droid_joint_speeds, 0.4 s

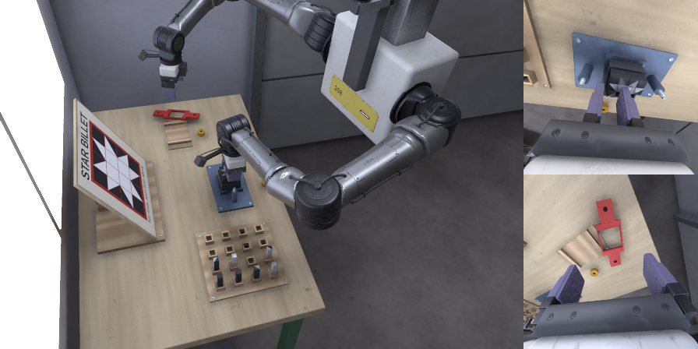R joints 113 72 -125 105 93 -75 67, 465 -452 139, 0 0 -100, -60 -80 0, 94. L joints 81 10 -95 97 81 -85 74, 449 -56 86, -1 0 -100, -25 -97 0, 23. Torso joints 337. Camera 862 683 1034, -38 -55 -75, -86 51 7

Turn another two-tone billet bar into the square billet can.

[0.00, 0.00, 0.00, 0.00, 0.00, 0.00, 0.00, 0.00, 0.03, 0.02, 0.03, 0.02, 0.04, -0.03, 0.00, 0.75, 0.000]
